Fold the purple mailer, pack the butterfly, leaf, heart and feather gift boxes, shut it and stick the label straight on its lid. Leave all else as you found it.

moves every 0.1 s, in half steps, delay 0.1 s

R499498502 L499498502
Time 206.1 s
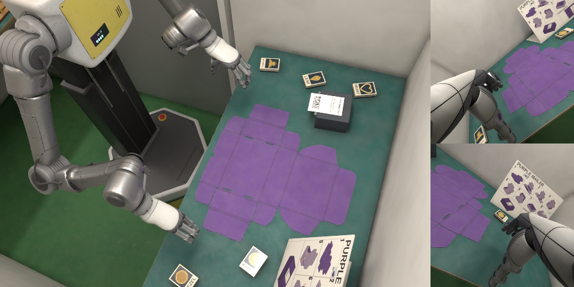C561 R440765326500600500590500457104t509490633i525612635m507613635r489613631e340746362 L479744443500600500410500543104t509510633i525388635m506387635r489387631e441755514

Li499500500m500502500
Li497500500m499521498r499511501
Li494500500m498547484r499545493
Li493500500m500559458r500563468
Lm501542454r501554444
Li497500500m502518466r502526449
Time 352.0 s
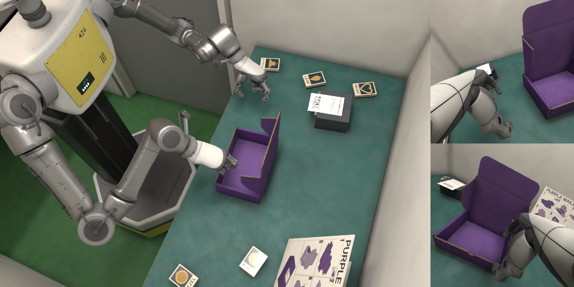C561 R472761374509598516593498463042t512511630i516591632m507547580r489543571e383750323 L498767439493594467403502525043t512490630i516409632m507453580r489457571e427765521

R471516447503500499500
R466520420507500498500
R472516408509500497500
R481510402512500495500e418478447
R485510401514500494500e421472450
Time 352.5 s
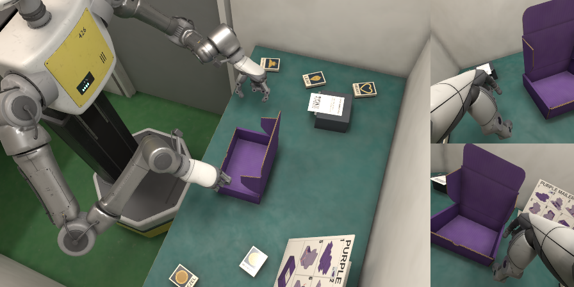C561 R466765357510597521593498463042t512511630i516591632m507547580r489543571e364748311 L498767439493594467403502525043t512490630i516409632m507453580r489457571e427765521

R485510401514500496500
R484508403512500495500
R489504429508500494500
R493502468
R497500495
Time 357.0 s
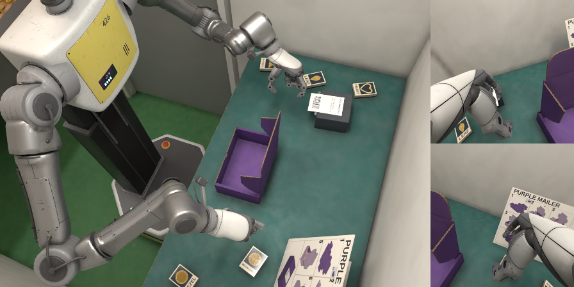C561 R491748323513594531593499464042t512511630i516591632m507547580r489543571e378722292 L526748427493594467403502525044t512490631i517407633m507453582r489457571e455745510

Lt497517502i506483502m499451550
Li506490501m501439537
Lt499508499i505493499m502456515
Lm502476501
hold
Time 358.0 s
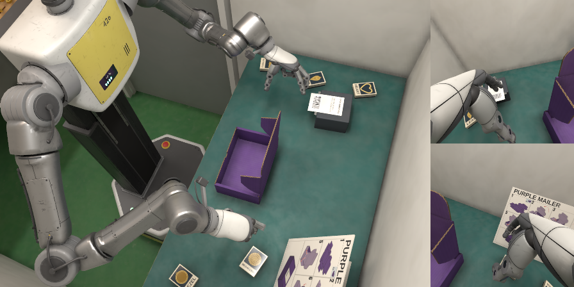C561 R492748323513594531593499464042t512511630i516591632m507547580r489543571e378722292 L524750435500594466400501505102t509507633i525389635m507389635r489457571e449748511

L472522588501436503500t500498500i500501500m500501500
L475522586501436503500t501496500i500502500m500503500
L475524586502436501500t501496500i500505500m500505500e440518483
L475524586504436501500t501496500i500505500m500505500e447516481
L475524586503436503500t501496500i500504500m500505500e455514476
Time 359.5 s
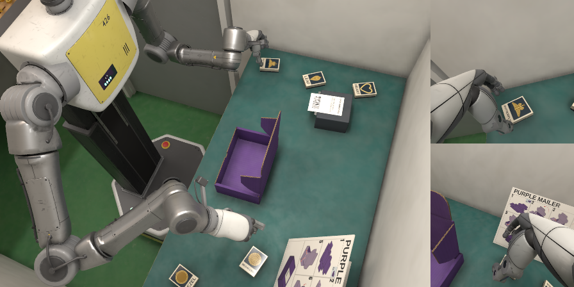C561 R492748323513594531593499464042t512511630i516591632m507547580r489543571e378722292 L508777496531595495485500401071t512492634i525405636m507405635r489456571e410759498

hold
hold
hold
L501500504
hold
hold
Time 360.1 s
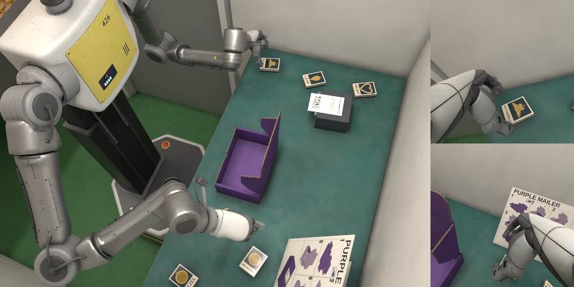C561 R492748323513594531593499464042t512511630i516591632m507547580r489543571e378722292 L508777496531595495485500401072t511493634i525405636m507405635r489457572e410759498

hold
L517528499
L535556496e520500502
L533562496e524498516
L521552500e519494527
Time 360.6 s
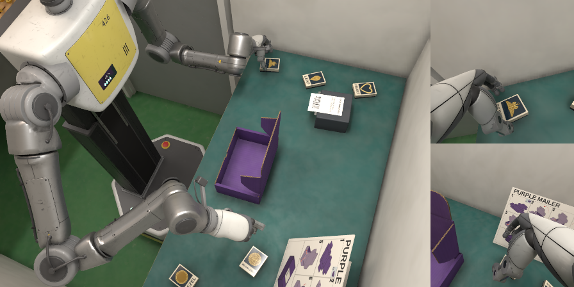C561 R491748323513594531593499463042t512511630i516591632m507547580r489543571e378722292 L513785495530595495485500401072t511493634i525405636m507405635r489457572e412759498

L508530502e510496520
Le506498508
hold
Lt500498500i500501500m500502500
L500500500t501495500i500505500m500505500
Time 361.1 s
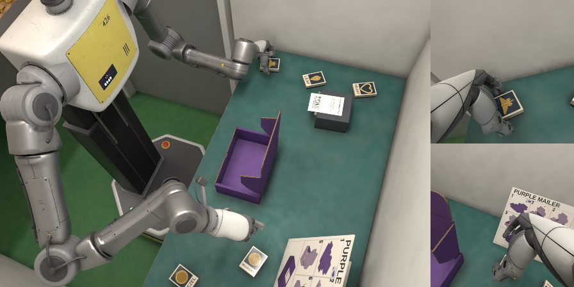C561 R491748323513594531593499464042t512511630i516591632m507547580r489543571e378722292 L515790495531595495485500401072t511493634i525405636m507405635r489457572e414758502

Lt501492500i500508500m500509500
Lt502490500i500510500m500510500
Lt502490500i500511500m500510500
Lt500497500i500501500m500501500r500500499
Lt500493499i500501499m500502499r500500497
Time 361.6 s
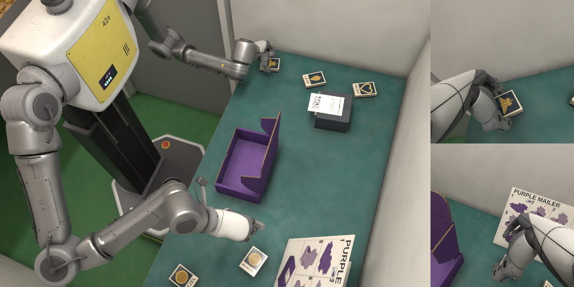C561 R492748323513594531593499464042t512511630i516591632m507547580r489543571e378722292 L515791495531595495485500401052t513484634i525416636m507416635r489457572e414758501

Lt501487498i500503499m500504498
Lt500489499r500500497
Lt500488499i500507500m500508499r500500497
Lt500489499i499508500r500500497
Lt500488498m500508499r500500497
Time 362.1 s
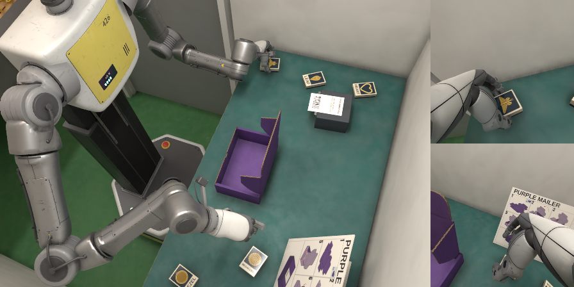C561 R492748323513594531593499464042t512511630i516591632m507547580r489543571e378722292 L515791495531595495485500401050t513482634i526416635m507416635r489457567e414758501

Lt501487498r500499497
L497492503t501487498i500506499r500499497
L486462504t501487498r500499497
L477430501500502500500t501487498r500499497
L473410492500514500500t501487498e498496518
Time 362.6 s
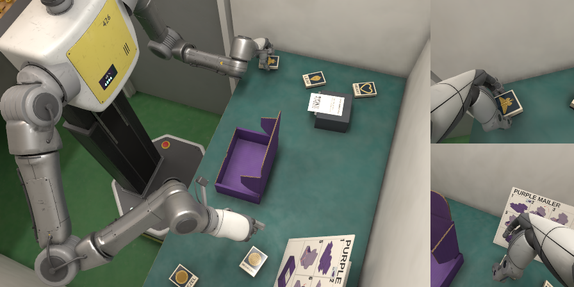C561 R492748323513594531593499464042t512511630i516591632m507547580r489543571e378722292 L513785495531595495485500401050t513482634i526416635m507416635r489455562e414758502

L472408476500530500500t501487498r500499498e501492532
L469424451500546500500t501487498r500498499e494490534
L466446422500558500500t501487498e489490530
L462468400500564500500t501487498e487490527
L459486389500564500500t501487498e487492523
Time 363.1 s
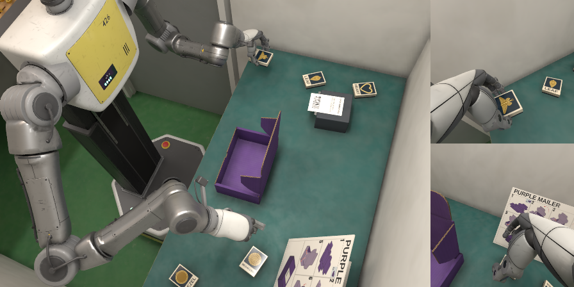C561 R492748323513594531593499464042t512511630i516591632m507547580r489543571e378722292 L504766479526595483445501416050t513482634i526416635m507416635r489453560e411756510

L459496384499564502500t501487498e494494519
L457498384497566501500t501487498e503494518
L459496384497566501500t501487498e514496515
L457496382497566501500t501487498e526496510
L459496382498566499500t501487498e539498504
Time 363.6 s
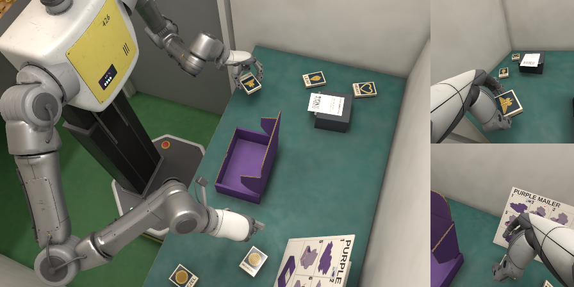C561 R492748323513594531593499464042t512511630i516591632m507547580r489543571e378722292 L493764447512595473408501461050t513482634i526416635m507416635r489453560e413755513

L457498382497566501500t501487498e547500498
L457496382497566501500t501487498e558500489
L459496382497564501500t501487498e565500480
L463498384497560501500t501487498e569502467
L469498385497552501500t501487498e569502453
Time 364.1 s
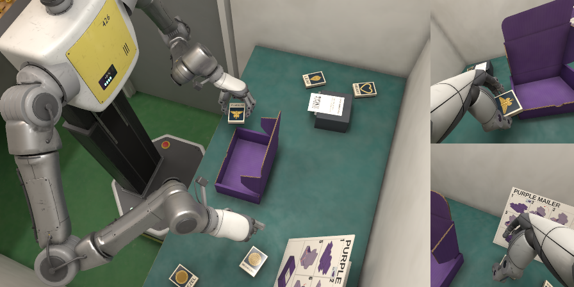C561 R492748323513594531593499464042t512511630i516591632m507547580r489543571e378722292 L482764416495595470402500517050t513482634i526416635m507416635r489453560e428755508

L485504393497532501500t501487498e556506434
L503508398t501487498e540508418
L508510400498504499500t501487498
L510510402t501487498
L510512402e543494421
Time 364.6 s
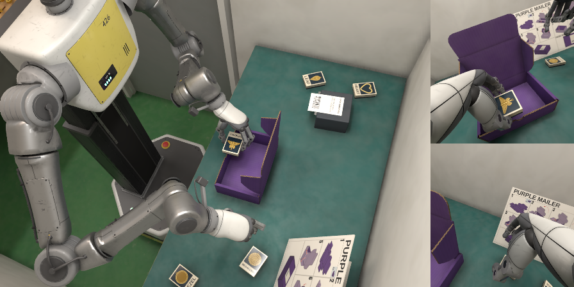C561 R492748323513594531593499463042t512511630i516591632m507547580r489543571e378722292 L482766391491595471405500532050t513482634i526416635m507416635r489453560e437756492

L511510411e571480441
L509506446e557482465
L503502482e524492489
hold
hold
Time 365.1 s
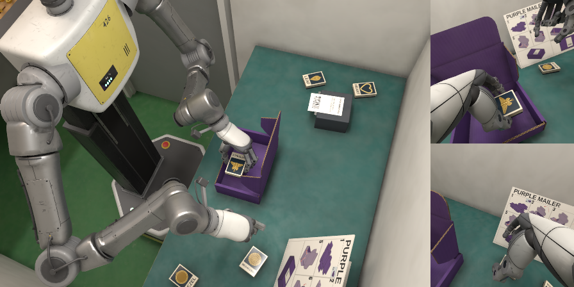C561 R492748323513594531593499464042t512511630i516591632m507547580r489543571e378722292 L484768375491595471405500531050t513482634i526416635m507416635r489453560e448754479

hold
hold
L506536500
L511570499
L510580501
